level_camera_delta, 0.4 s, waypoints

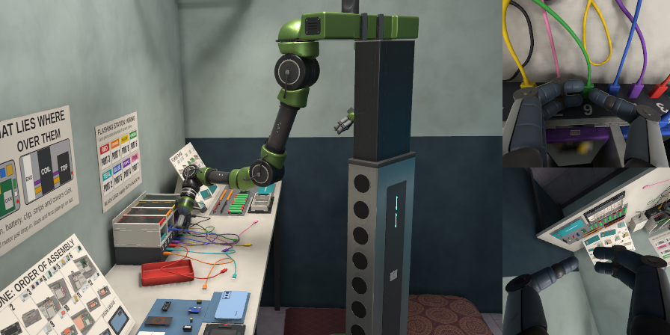R 405 401 2429, -73 68 9, -36 -26 -89, 19, tips 0 -19 130, 12 17 131, -12 18 130. L -294 697 1881, -21 97 -8, -11 -10 -99, 7, tips 0 12 129, 12 -11 130, -12 -11 130. Base. Camera 735, -1 23 97, 100 3 0

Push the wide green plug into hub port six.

R499503500500500500499t500500500i500500500m500500499 L500501501500500501493t500484488i500512493m500513492 B500500500
